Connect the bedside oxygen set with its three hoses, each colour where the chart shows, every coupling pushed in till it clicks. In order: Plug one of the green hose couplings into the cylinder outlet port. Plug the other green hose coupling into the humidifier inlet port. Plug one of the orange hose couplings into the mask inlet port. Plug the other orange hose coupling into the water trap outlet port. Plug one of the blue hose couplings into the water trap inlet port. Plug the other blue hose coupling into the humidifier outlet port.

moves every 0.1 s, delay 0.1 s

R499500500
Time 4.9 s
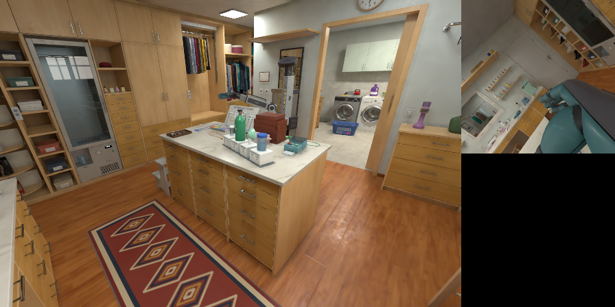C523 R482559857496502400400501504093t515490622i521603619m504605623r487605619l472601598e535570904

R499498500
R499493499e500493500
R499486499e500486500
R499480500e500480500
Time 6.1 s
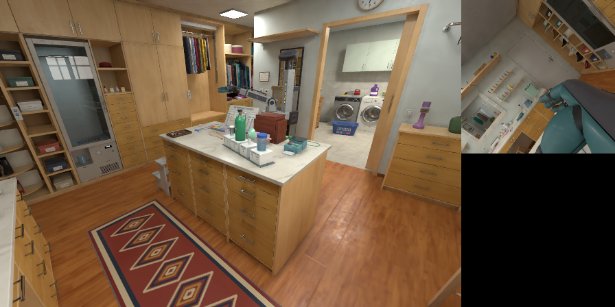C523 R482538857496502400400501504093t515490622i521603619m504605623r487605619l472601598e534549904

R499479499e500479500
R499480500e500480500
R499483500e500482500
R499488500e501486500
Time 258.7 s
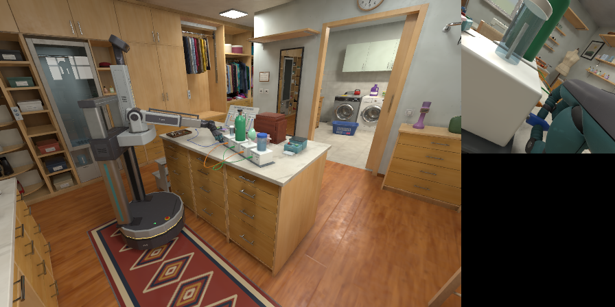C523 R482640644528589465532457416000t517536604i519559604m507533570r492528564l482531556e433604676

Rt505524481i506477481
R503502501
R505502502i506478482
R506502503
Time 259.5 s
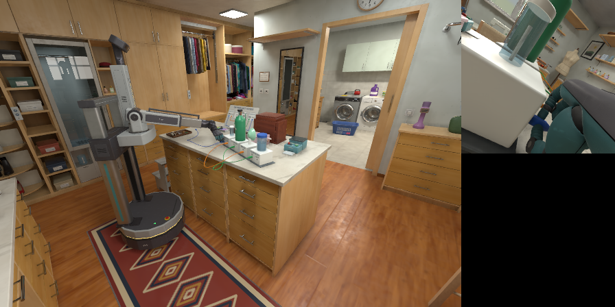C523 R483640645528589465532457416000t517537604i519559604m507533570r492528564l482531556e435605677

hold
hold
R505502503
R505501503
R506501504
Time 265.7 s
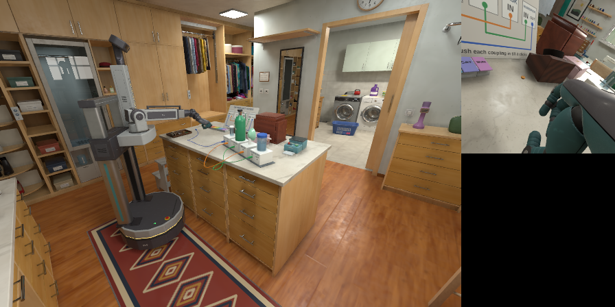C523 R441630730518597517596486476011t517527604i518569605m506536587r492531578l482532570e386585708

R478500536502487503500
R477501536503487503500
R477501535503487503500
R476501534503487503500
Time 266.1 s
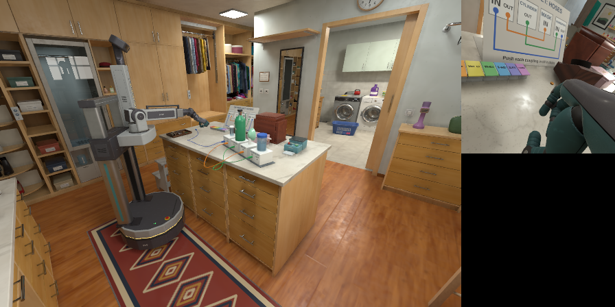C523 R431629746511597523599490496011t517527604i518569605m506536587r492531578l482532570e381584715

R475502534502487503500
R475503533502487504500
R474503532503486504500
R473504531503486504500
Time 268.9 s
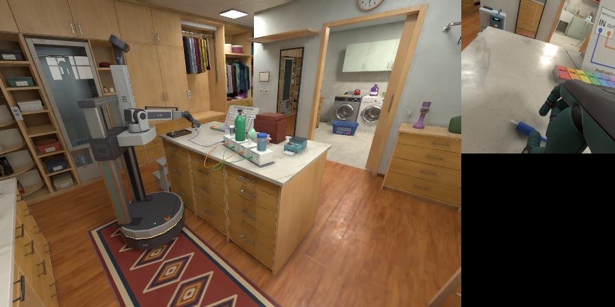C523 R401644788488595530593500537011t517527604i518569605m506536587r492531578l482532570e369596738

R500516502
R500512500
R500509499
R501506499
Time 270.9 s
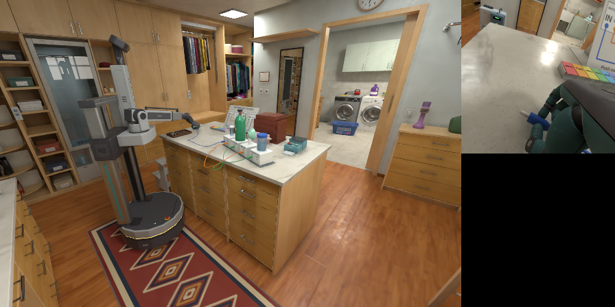C523 R401644788488594530593500537000t518537603i519560603m507532572r492528565l484531557e370595738

R508468486503503501500m500501498
R510464483503504501500r499501498
R512460480503505502500t501511492i501489493
R514458477503506502500t502514490i502486491
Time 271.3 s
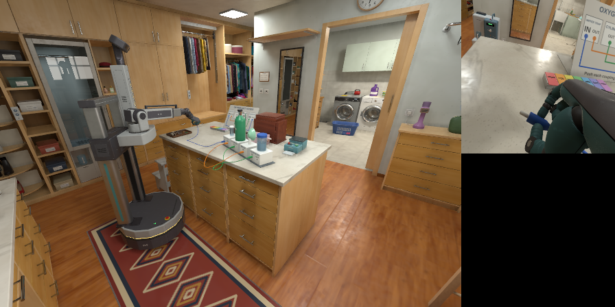C523 R404628781488593535595500531000t518537603i519561603m507533570r492529564l483531556e371582730

R515458474502507501500t502517488i503484489
R517460473502509500500t502519486i504482488
R518462472502510500500t502521484i504481486
R519463470501510501500t502522483i504480485
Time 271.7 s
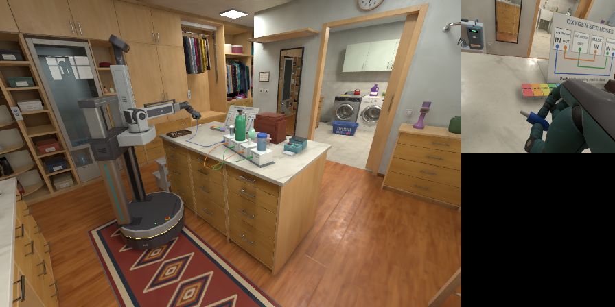C523 R410609769493591540598500519000t519537603i519560603m507533570r492529564l483531556e373568721

R519465469501510501500t503525480i505477483
R520466468501510500500t503526479
R521467468501510500500
R522468467501511500500t503527477
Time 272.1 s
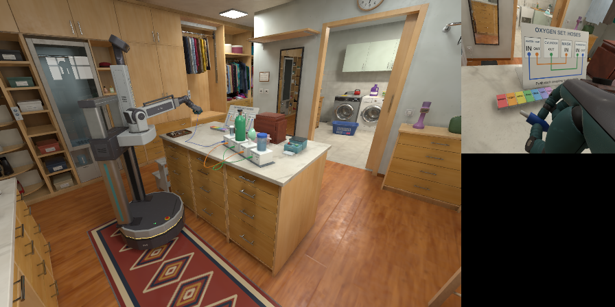C523 R418593755498591542600500504000t518537604i519559603m507533570r492529564l483531556e376556711

R522470467501511500500
R522471467500511500500
R523471466500512500500
R524472465500512499500
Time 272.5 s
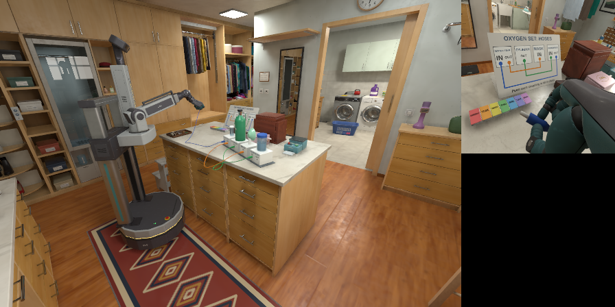C523 R427580740505590543599501487000t518537604i519559603m507533570r492529564l483531556e379545702

R524474464500512499500
R524475463501512500500
R524477462501512500500
R524478461500511499500
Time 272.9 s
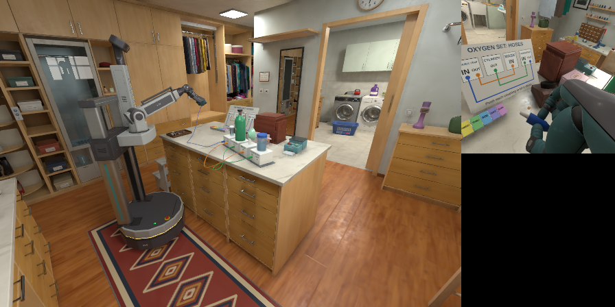C523 R436568724513589543595501470000t518537604i519559603m507533570r492529564l483531556e384536694

R524479460500511499500
R524481459501511500500
R524483458501511499500
R524484457501511499500
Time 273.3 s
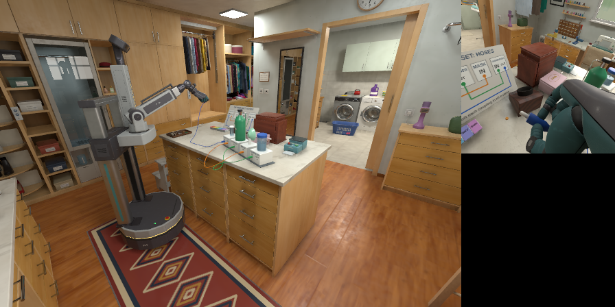C523 R445559706521588542589500455000t518537604i519559603m507533570r492529564l483531556e390529683

R523486456501511499500t504527475i505478483
R522488455502511499500
R522490454502511498500
R522491453501510498500
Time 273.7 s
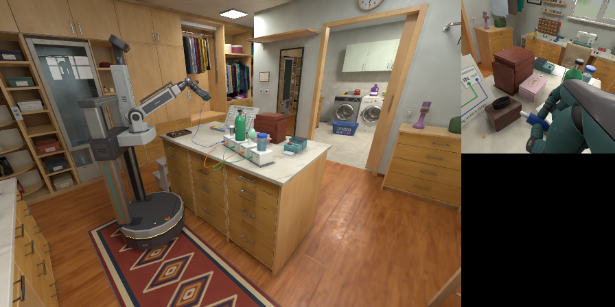C523 R454553686529587541581501441000t518537604i519559603m507533570r492529564l483531556e395524671

R521493452501510498500
R520495451502509498500
R519498450502508498500
R518500450501508498500
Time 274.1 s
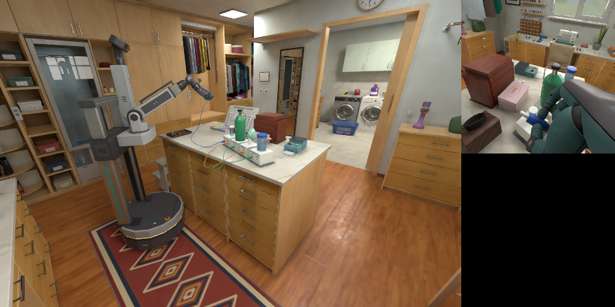C523 R461550665536585539572501431000t518537604i519559603m507533570r492529564l483531556e400523657

R518502451501508498500
R517503452501507498500
R515505453501506498500
R513506454501506498500
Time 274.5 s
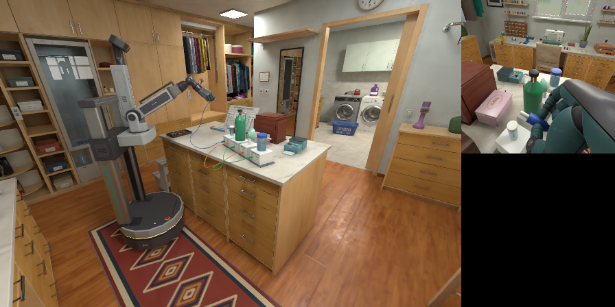C523 R467550644542583537565500424000t518537604i519559603m507533570r492529564l483531556e405524643

R513507456501506498500
R512507459501505498500
R511507461501504498500
R511507462501504498500t504527474i505478484
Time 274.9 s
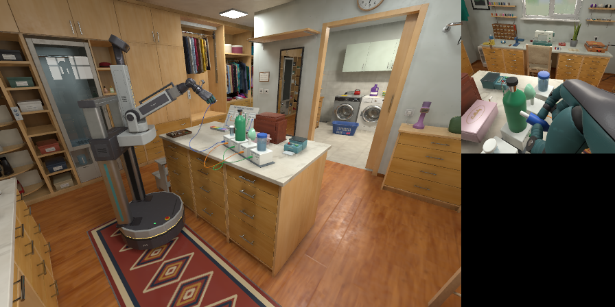C523 R472552625547581536560500420000t518537604i519559603m507533570r492529564l483531556e407527629

R510507466501503498500t504525477i504480487
R508507472501503499500t504527474i505478484
R505505481t504526476i505479485
R503503489500501499500t503524479i504481487
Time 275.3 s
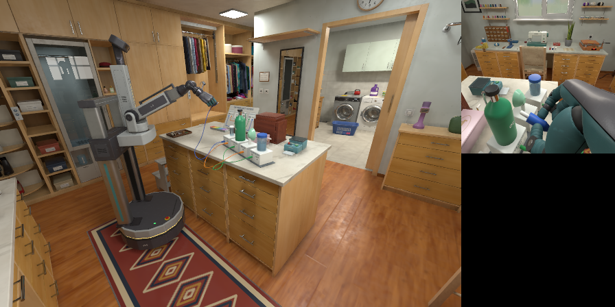C523 R474554613550579535557501418000t518537604i519559604m507533570r492529564l483531556e409529620

Rt503520483i503485491m500499499r500500498l501500499
Rt502516487i502489495
Rt502515487i502490495l501500500
Rt502515488
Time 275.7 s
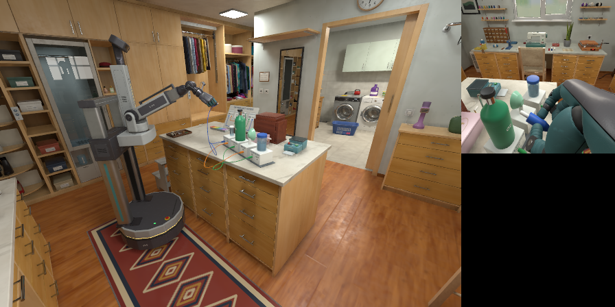C523 R475554612551579535557500418000t518538604i519561605m507532569r492529563l483531555e409529619

hold
hold
hold
R501502500
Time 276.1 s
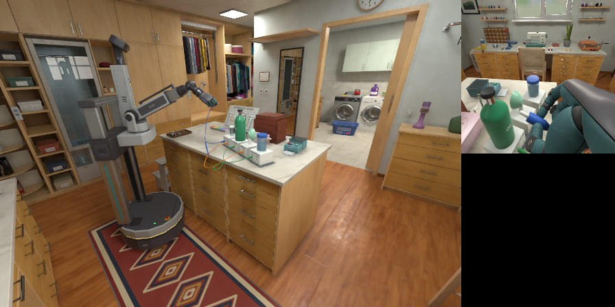C523 R475554612551579535557500418000t518537603i520561605m507532569r492529563l483531555e409529619

hold
Rt501514490i501487493m500501501r499500500l500500502
hold
hold
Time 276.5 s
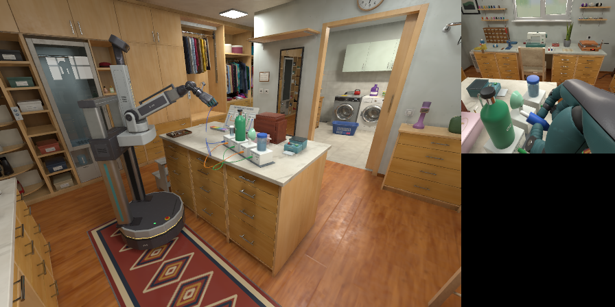C523 R475555612551579535557500418000t518537603i518561605m507532569r492529563l483531556e409529619

hold
hold
B504495500
B513485500
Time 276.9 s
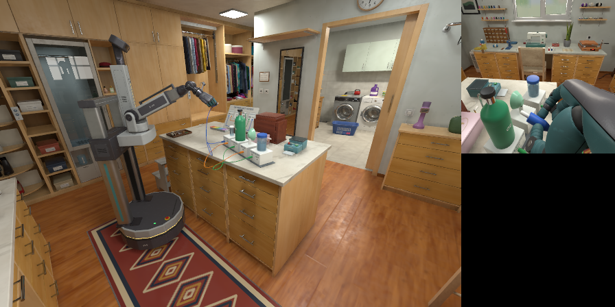C523 R475554612551579535557500418000t518537603i518561605m507533570r492529564l482531556e410529619

B522473500
B529464500
B533458500
B535456500
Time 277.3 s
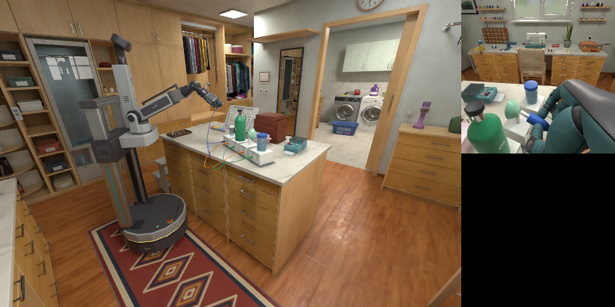C523 R489555598551579535557500418000t518537603i518561605m507533570r492529564l482531556e423529605

B535457500
B532461500
B526468500
B517479500
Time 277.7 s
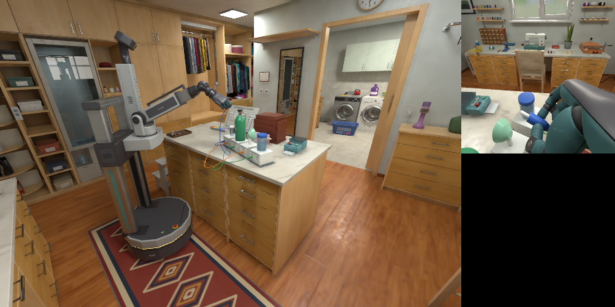C523 R504555582551579535557500418000t518537603i518561605m507533570r492529564l482531556e438529590

B508490500
hold
hold
hold
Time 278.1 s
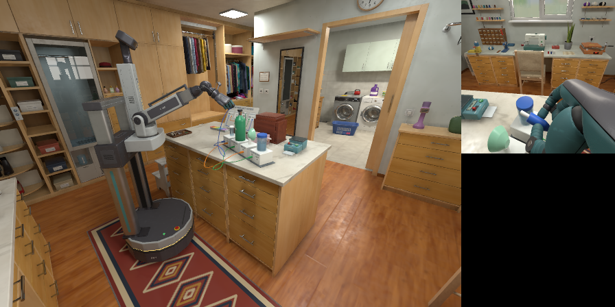C523 R506554580551579535557500418000t518537603i518561605m507533570r492529564l482531556e440529588

hold
hold
hold
hold
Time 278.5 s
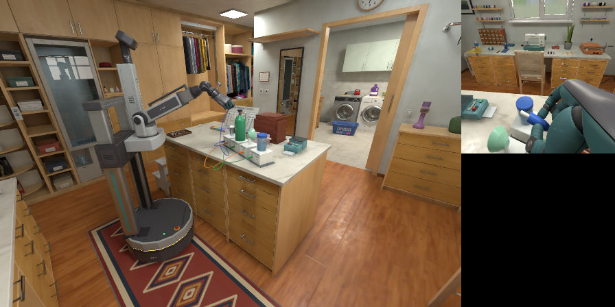C523 R506555580551579535557500418000t518537603i518561605m507533570r492529564l482531556e440529587

R505504492t502514491i503487492l501500501
R509508484
R514514475499500502500
R517519468498501503500
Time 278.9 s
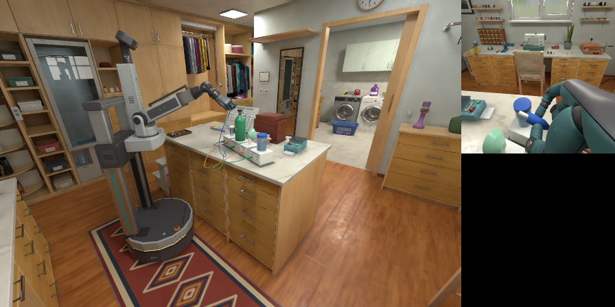C523 R509558574550580535557500418000t518536604i524560604m507533570r492528564l483531556e444531582

R518523465497501504500t502516489i498487491
R516526467496501505500t503519487i498485490
R515528471496502506500t503521484i500483488
R513528473495502507500t504523482i504482487
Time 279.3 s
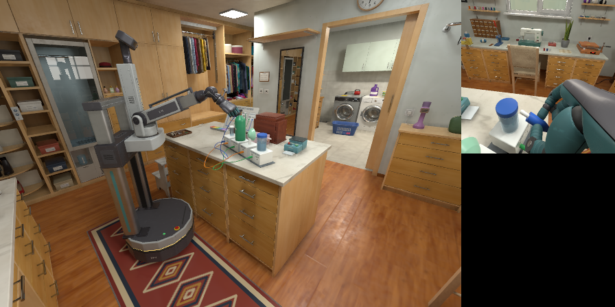C523 R515568559544584530555501417000t518537604i519559603m507533570r492529564l483531556e453537572

R512529475495502507500t504526479i505480485
R511530477495502507500t504527476i505478483
R509531480495502507500
R508532482495502507500t504527476
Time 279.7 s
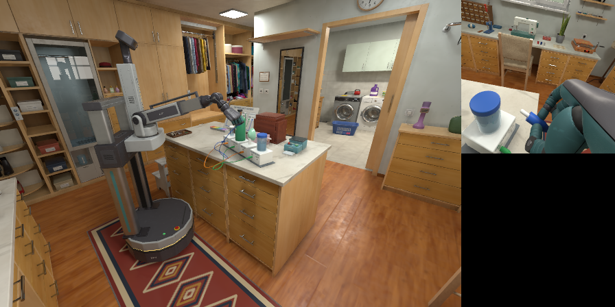C523 R519581549535591523553501415000t519537604i519559603m507533570r492529564l483531556e461545566

R508531483495502506500
R508531484495501506500
R507533486496501506500
R506533487496501505500
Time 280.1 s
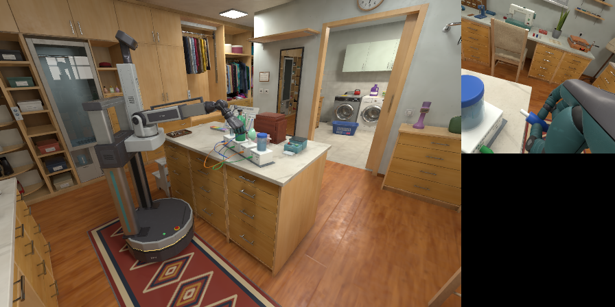C523 R521595541527595517552501414000t519537605i519559603m507533570r492529564l483531556e468554562

R505533489496501505500
R505533490497501504500
R505533491498501503500
R505534493498501503500t504526476i505480485r500500499
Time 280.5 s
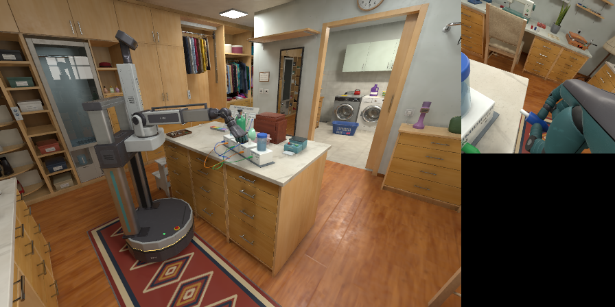C523 R523609536521597513550501414000t519537605i519559603m507533570r492529564l483531556e472565560

R504535494498501502500
R504534495t503524479i504482488
R503534496499500501500l501500500
R503534497t503524478
